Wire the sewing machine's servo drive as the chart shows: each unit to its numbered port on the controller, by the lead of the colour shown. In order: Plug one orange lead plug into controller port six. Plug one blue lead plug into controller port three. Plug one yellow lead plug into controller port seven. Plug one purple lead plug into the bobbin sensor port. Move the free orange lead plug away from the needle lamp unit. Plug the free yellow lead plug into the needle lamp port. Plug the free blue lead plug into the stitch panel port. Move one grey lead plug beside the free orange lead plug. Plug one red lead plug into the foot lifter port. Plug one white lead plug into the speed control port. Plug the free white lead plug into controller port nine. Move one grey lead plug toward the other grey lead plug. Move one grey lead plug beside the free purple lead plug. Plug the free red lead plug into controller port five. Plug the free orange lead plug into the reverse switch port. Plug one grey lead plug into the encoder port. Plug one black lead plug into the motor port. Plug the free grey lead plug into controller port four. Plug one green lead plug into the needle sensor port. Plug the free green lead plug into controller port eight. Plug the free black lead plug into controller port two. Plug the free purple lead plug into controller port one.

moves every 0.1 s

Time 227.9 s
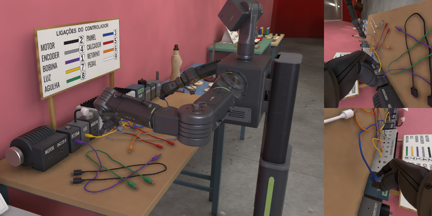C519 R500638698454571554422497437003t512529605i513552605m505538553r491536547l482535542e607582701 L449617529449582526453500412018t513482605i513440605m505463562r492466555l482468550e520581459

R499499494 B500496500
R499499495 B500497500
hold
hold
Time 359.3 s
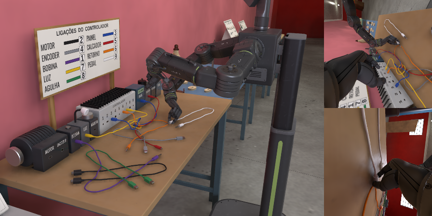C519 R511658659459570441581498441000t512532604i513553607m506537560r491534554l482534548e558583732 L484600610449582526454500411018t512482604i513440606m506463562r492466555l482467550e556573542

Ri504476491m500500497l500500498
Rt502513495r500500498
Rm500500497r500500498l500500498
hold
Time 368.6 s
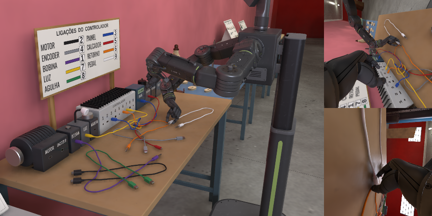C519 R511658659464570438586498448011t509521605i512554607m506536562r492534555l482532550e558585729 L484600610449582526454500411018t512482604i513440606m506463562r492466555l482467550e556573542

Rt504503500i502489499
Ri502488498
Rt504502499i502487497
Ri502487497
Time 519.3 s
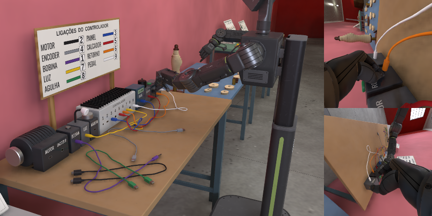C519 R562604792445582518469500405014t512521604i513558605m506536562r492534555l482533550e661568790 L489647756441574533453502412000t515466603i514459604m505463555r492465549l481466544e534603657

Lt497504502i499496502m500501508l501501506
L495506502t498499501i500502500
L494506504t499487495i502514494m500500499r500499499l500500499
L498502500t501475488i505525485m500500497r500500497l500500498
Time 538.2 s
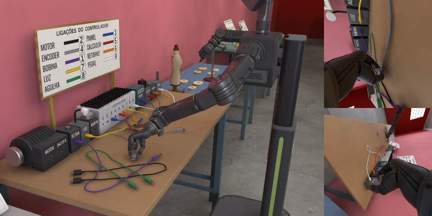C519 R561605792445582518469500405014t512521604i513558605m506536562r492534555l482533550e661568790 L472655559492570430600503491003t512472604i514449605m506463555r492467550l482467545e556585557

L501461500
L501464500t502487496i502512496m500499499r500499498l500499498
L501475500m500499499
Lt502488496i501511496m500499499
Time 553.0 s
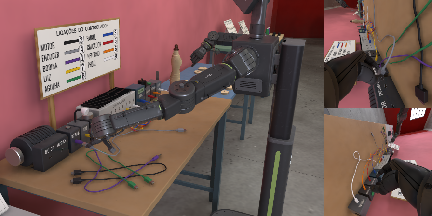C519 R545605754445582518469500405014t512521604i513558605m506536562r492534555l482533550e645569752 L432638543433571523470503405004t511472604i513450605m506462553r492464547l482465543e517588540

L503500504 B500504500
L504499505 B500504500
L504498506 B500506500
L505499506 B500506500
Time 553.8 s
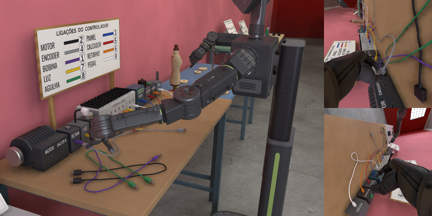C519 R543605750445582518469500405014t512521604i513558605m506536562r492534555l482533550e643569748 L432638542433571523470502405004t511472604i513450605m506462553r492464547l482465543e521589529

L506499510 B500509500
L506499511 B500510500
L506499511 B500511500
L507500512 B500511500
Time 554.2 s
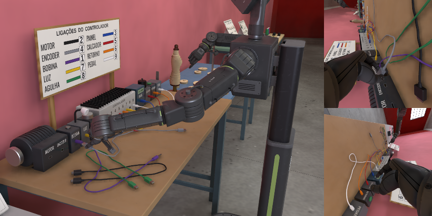C519 R541605745445582518469500405014t512521604i513558605m506536562r492534555l482533550e642569744 L432638542433571523470502405004t511472604i513450605m506462553r492464547l482465543e522589522

L507500513 B500511500
L508499514 B500512500
L508499515 B500513500
L508499515 B500513500
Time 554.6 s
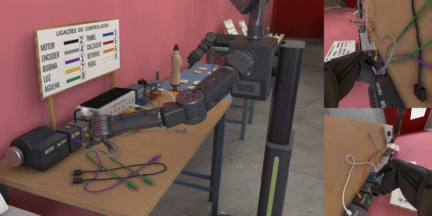C519 R539605741445582518469500405014t512521604i513558605m506536562r492534555l482533550e640568739 L432638542433571523470502405004t511472604i513450605m506462553r492464547l482465543e523588515

L508499515 B500513500
L508499516 B500514500
L508499517 B500515500
L508499517 B500515500
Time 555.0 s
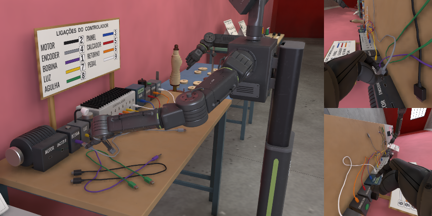C519 R537605735445582518469500405014t512521604i513558605m506536562r492534555l482533550e637568734 L431638542433571523470502405004t511472604i513450605m506462553r492464547l482465543e523587507

L509499517 B500515500
L510499518 B500516500
L510499518 B500516500
L509500518 B500516500
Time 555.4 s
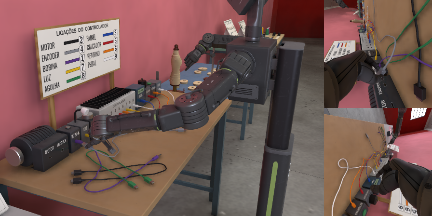C519 R534605730445582518469500405014t512521604i513558605m506536562r492534555l482533550e635568728 L432638542433571523470502405004t511472604i513450605m506462553r492464547l482465543e522586499

L509500519 B500517500
L509499520 B500517500
L510499520 B500517500
L510499520 B500517500
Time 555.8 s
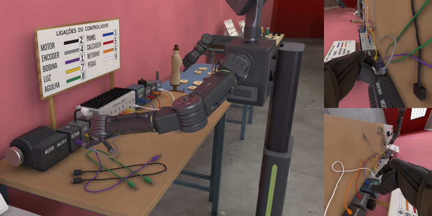C519 R531605722445582518469500405014t512521604i513558605m506536562r492534555l482533550e632568721 L431638542433571523470502405004t512472604i513450605m506462553r492464547l482465543e520585492

L510499520 B500518500
L510499520 B500518501
L510499520 B500518500
L510499520 B500518500
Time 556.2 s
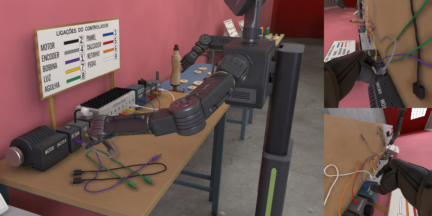C519 R528605715445582518469500405014t512521604i513558605m506536562r492534555l482533550e629568714 L431638541433571523470502405004t512472604i513450605m506462553r492464547l482465543e518585484

L510499521 B500518500
L510500521 B500518500
L510500521t502488496 B500518500
L510499520 B500518500
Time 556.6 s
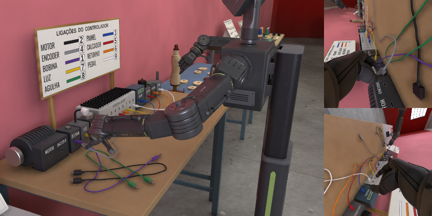C519 R525605709445582518469500405014t512521604i513558605m506536562r492534555l482533550e626568707 L431638541433571523470502405004t512472604i513450605m506462553r492464547l482465543e514585477

L510499520 B500518500
L510499520 B500518500
L510499521 B500518500
L510499520 B500517500
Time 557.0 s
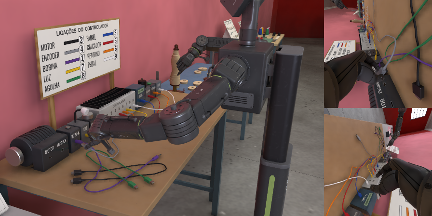C519 R522605701445582518469500405014t512521604i513558605m506536562r492534555l482533550e623568700 L431638541433571523470502405004t512472604i513450605m506462553r492464547l482465543e511585470

L510499520 B500517500
L510499520 B500517500
L510499520 B500517500
L509499519 B500517500
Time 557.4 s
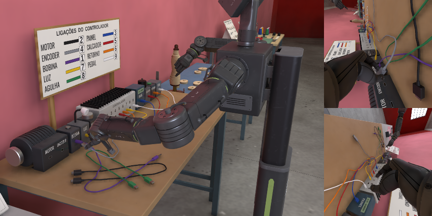C519 R520605695445582518469500405014t512521604i513558605m506536562r492534555l482533550e620568693 L431638541433571523470502405004t512472604i513450605m506462553r492464547l482465543e507586465

L509499519e495499504 B500517500
L509499518 B500516500
L509499518 B500515500
L509500518 B500515500
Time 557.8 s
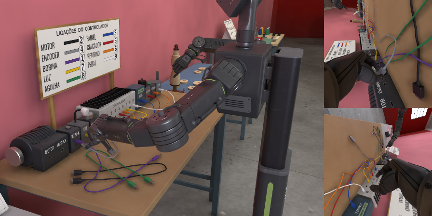C519 R517605688445582518469500405014t512521604i513558605m506536562r492534555l482533550e618568687 L431638541433571523470503405004t512472604i513450605m506462553r492464547l482465543e503586460

L509499518 B500515500
L509499517 B500515500
L508499516 B500514500
L508499516 B500514500
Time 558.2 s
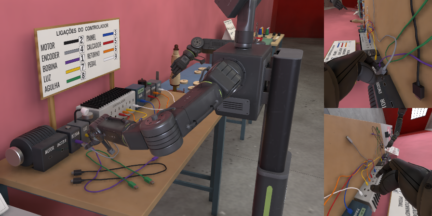C519 R514605682445582518469500405014t512521604i513558605m506536562r492534555l482533550e615568681 L431638541433571523470503405004t512472604i513450605m506462553r492464547l482465543e499587456

L508499515 B500513500
L508500514 B500513500
L507499514 B500512501
L507499514 B500512500
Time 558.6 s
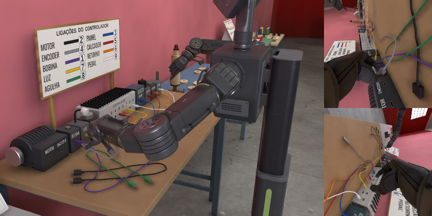C519 R512605678445582518469500405014t512521604i513558605m506536562r492534555l482533550e613568676 L431638541433571523470502405004t512472604i513450605m506462553r492464547l482465543e496588452

L506499513 B500511500
L506499512 B500510500
L506499511 B500510500
L506499511 B500509500
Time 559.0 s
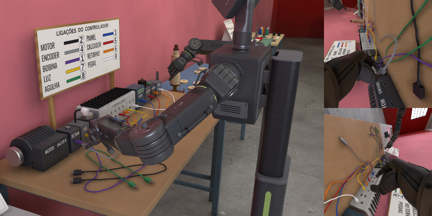C519 R511605674445582518469500405014t512521604i513558605m506536562r492534555l482533550e611568672 L431638541433571523470503405004t512472604i513450605m506462553r492464547l482465543e493590450

L506500509 B500508500
L505500509 B500508500
L505499508 B500508500
L504499507 B500507500
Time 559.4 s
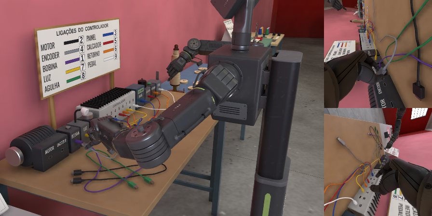C519 R509605670445582518469500405014t512521604i513558605m506536562r492534555l482533550e610568669 L431638541433571523470503405004t512472604i513450605m506462553r492464547l482465543e491592448

L504499506 B500506500
L504499506 B500505500
L504499506 B500504500
L503499505 B500504500
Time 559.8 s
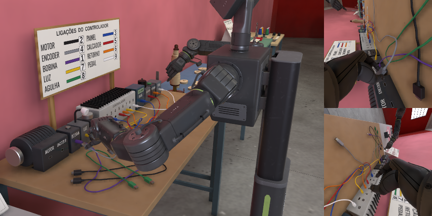C519 R508605668445582518469500405014t512521604i513558605m506536562r492534555l482533550e609568667 L431638541433571523470503405004t512472604i513450605m506462553r492464547l482465543e489593447

L503500504
L502500502 B500502500
hold
L501499501t500489496 B500501500
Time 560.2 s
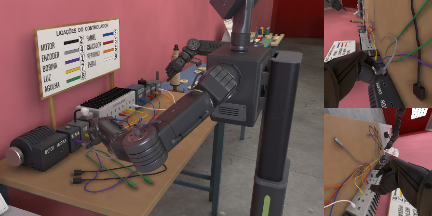C519 R508605668445582518469500405014t512521604i513558605m506536562r492534555l482533550e609568666 L432638542433571523470503405004t512472604i513450605m506462553r492464547l482465543e489594447

L501499500
hold
hold
hold
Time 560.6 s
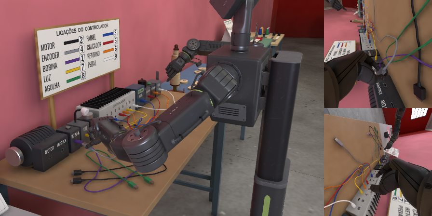C519 R508605668445582518469500405014t512521604i513558605m506536562r492534555l482533550e608568666 L432638542433571523470503405004t511472604i513450605m506462553r492464547l482465543e489594447

hold
hold
hold
hold
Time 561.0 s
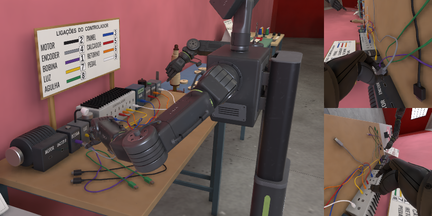C519 R508605668445582518469500405014t512521604i513558605m506536562r492534555l482533550e608568666 L432638542433571523470503405004t511472604i513450605m506462553r492464547l482465543e489594447

hold
hold
hold
hold
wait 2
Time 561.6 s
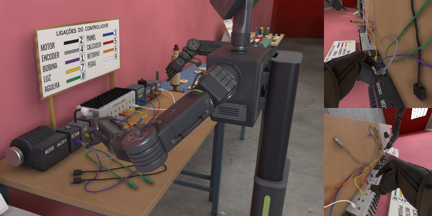C519 R508605668445582518469500405014t512521604i513558605m506536562r492534555l482533550e608568666 L432638542433571523470503405004t511472604i513450605m506462553r492464547l482465543e489594447

hold
hold
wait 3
Lt502489497
hold
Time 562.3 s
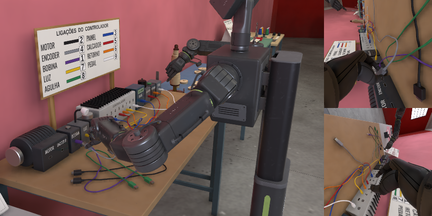C519 R508605668445582518469500405014t512521604i513558605m506536562r492534555l482533550e608568666 L432638542433571523470503405004t511472604i513450605m506462553r492464547l482465543e489594447

hold
hold
hold
hold
hold
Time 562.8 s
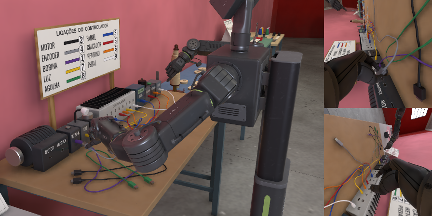C519 R508605668445582518469500405014t512521604i513558605m506536562r492534555l482533550e608568666 L432638542433571523470503405004t512472604i513450605m506462553r492464547l482465543e489594447

hold
hold
hold
hold
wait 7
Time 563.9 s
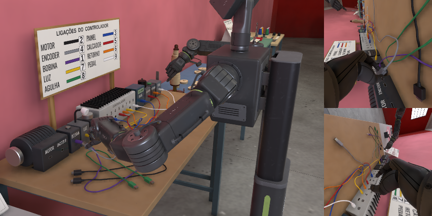C519 R508605668445582518469500405014t512521604i513558605m506536562r492534555l482533550e608568666 L432638542433571523470503405004t512472604i513450605m506462553r492464547l482465543e489594447

hold
hold
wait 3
L496502502500501500500
L491505506500502500500
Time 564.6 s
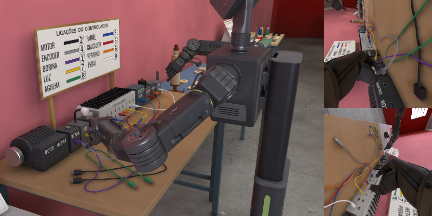C519 R508605668445582518469500405014t512521604i513558605m506536562r492534555l482533550e608568666 L431638542433571523469503405004t512472604i513450605m506462553r492464547l482465543e489594447

L483510511500503500500
L477513514500504500500
L472515516500505500500t502487496i502512496
L472515517500505500500t502484495i502515494
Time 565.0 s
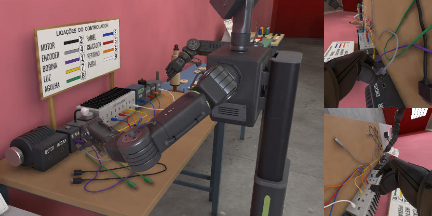C519 R508605668445582518469500405014t512521604i513558605m506536562r492534555l482533550e608568666 L424642546435571526465503406004t512472604i513450605m506462553r492464547l482465543e485597453

L477513514500504501500t502481493i503518492
L484509510500503501500t503479492i504520491
L491505506t503477490i504523489
L495503503t503479492i504521491
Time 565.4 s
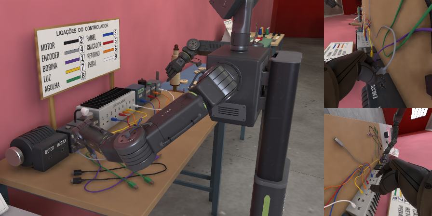C519 R508605668445582518469500405014t512521604i513558605m506536562r492534555l482533550e609568666 L418646551435571529461502408003t512471604i514450605m506462553r492464547l482465543e481600461

L498501501500501500500t502487496i502513495l500499500
Lt502489497i501511496
hold
Lt502488496
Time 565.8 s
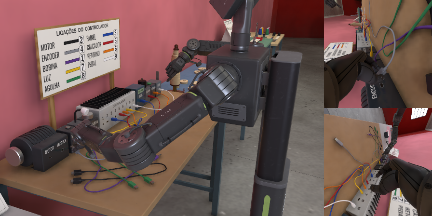C519 R508605668445582518469500405014t512521604i513558605m506536562r492534555l482533550e609568666 L417646551436571529461502408004t512473604i514450605m506462553r492463547l482464543e481601462

hold
hold
hold
hold
hold
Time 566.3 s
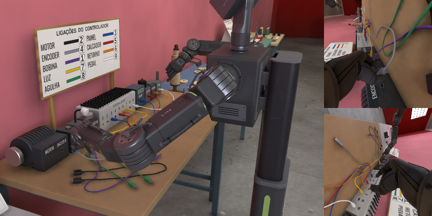C519 R508605668445582518469500405014t512521604i513558605m506536562r492534555l482533550e609568666 L417646551436571529461502408004t512472604i514450605m506462553r492463547l482464543e481601462

L502506498t501489497i501510497
L504514497501499500500t501490497i501509497
L506520497t501491497i501508497
L507523497
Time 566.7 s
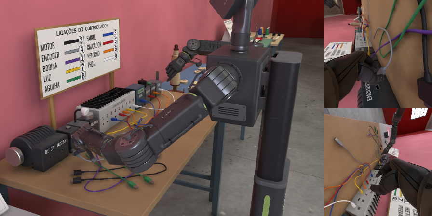C519 R508605668445582518469500405014t512521604i513558605m506536562r492534555l482533550e609568666 L418651550436571529461503408004t512472604i513450605m506462553r492463547l482464543e482603462

L506520497t501492498
L504517498i501507498
L502512498
L501510499t501492498l500501500
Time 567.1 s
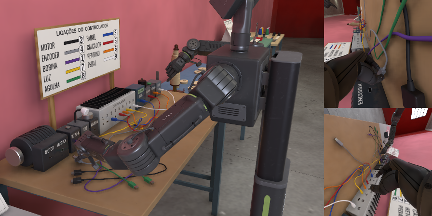C519 R508605668445582518469500405014t512521604i513558605m506536562r492534555l482533550e609568666 L419656550436571529461503408004t512473604i513449605m506462553r492463547l482464543e484605462

hold
L501503500
hold
hold
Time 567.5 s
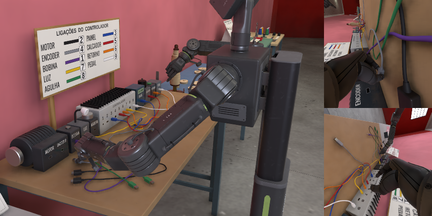C519 R508605668445582518469500405014t512521604i513558605m506536562r492534555l482533550e609568666 L419658550436571529461503408002t512471604i513450605m506462553r492464546l481465543e484606463

hold
hold
L500494499t501489497i502511497r500500501
L498487500t501488496i502512496
L497479500
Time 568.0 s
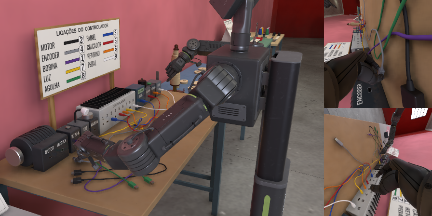C519 R508605668445582518469500405014t512521604i513558605m506536562r492534555l482533550e609568666 L419655550436571529461503408003t512472604i513449605m506462553r492464547l481465543e484606463

L497475501i502513495
L497476501r500500499
L498480500
L498486500t502487496
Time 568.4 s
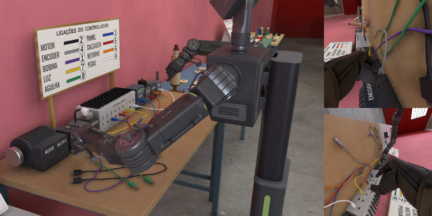C519 R508605668445582518469500405014t512521604i513558605m506536562r492534555l482533550e609568666 L418648550436571529462503408004t512472604i514450605m506462553r492464547l481465543e482603461

L500491500
L500495500
hold
hold
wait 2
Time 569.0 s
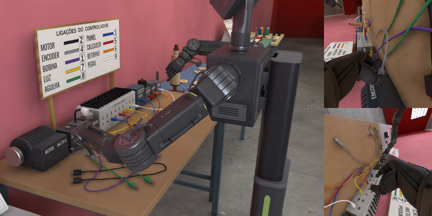C519 R508605668445582518469500405014t512521604i513558605m506536562r492534555l482533550e609568666 L417647551436571529461503408004t512472604i514450605m506462553r492464547l481465543e482602461

L501499499
L497499500499501499500
L489500500499501498500
L483501502499502496500
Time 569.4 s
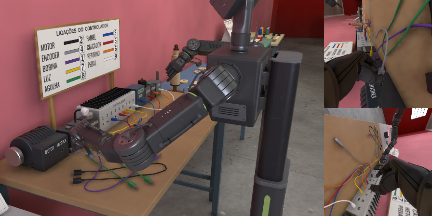C519 R508605668445582518469500405014t512521604i513558605m506536562r492534555l482533550e609568666 L415647551437572529461503408004t512472604i514450605m506462553r492464547l481465542e481602462

L479502502499502496500e489500520
L482502502499502496500
L488501500
L495500499500500499500
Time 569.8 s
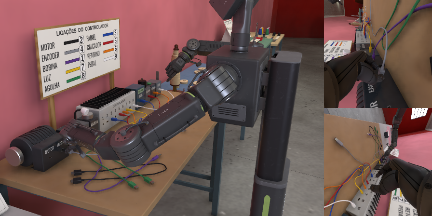C519 R508605668445582518469500405014t512521604i513558605m506536562r492534555l482533550e609568666 L410648552441575530459504409004t512472604i514450605m506462553r492464547l481465542e478602468

hold
hold
hold
hold
hold
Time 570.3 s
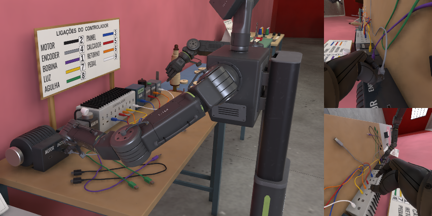C519 R508605668445582518469500405014t512521604i513558605m506536562r492534555l482533550e609568666 L410648552440575530459504409004t512472604i514450605m506462553r492464547l481465542e478602468

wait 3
L499499499
L498499500
L496499501
L495499502
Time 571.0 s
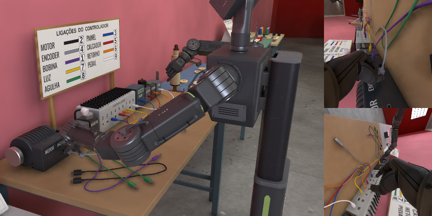C519 R508605668445582518469500405014t512521604i513558605m506536562r492534555l482533550e609568666 L409648552441575530459504409004t512472604i514450605m506462553r492464547l481465542e478602469

hold
L497499500
Lt501485495i502513495
Lt501483494i502516494
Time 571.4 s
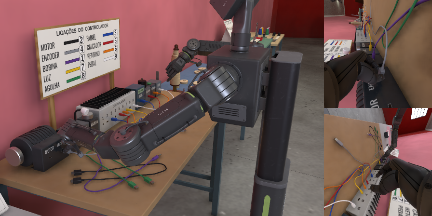C519 R508605668445582518469500405014t512521604i513558605m506536562r492534555l482533550e609568666 L408648552441575530459504409004t513472604i514450605m506462553r492464547l481465543e477602470

Lt502480492i503518492
Lt502477491i503521491
Lt503475489i504524488
L501500500t502473487i501526486
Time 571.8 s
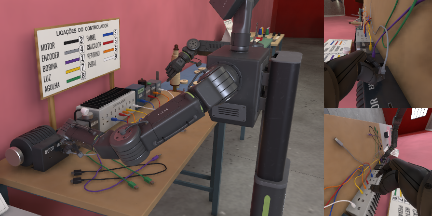C519 R508605668445582518469500405014t512521604i513558605m506536562r492534555l482533550e608568666 L407648552440575530459504409003t513472604i517450605m506462553r492464547l481465542e477602471

hold
Lt503473488
Lt503475489i504524488
L500499497t503476490i504522489
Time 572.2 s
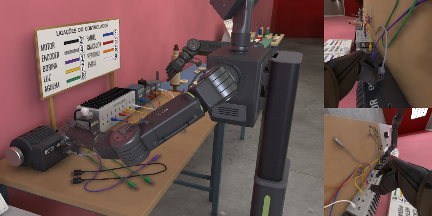C519 R508605668445582518469500405014t512521604i513558605m506536562r492534555l482533550e609568666 L408648552440575530459504409003t513472604i514450605m506462553r492464547l481465542e477602471

L500500496t503477490i504522490
L500501497t503478491i504521491
L500502499
L501502501t503479492i504521491
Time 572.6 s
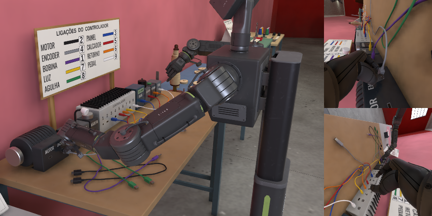C519 R508605668445582518469500405014t512521604i513558605m506536562r492534555l482533550e609568666 L408648552440575530459504409003t512471604i513450605m506462553r492464547l481465542e477602470

L501500502
L502499503i504520491
L501497502t503479492
L501496501
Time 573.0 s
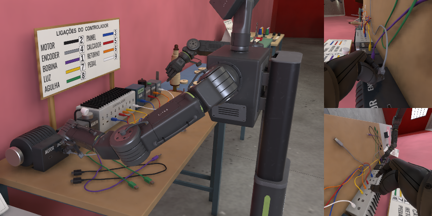C519 R508605667445582518469500405014t512521604i513558605m506536562r492534555l482533550e609568666 L408648552440575530459504409003t512472604i513450605m506462553r492464547l481465542e477602471

L500495499
L499496497
L499498496
L499501496
